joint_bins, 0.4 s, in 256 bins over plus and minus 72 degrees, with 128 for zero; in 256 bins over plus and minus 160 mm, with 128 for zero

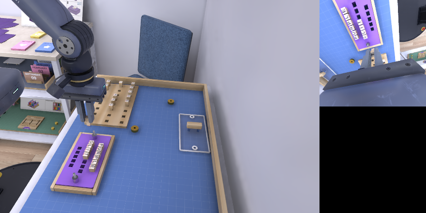R joints 5 39 99 0 43 -96, 467 -37 104, -1 0 -100, -100 0 1, 12. Torso joints 538. Base. Camera 689 -509 518, -4 80 -60, 100 8 5

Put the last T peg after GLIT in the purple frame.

147 135 118 129 130 108 0 128 128 128 128
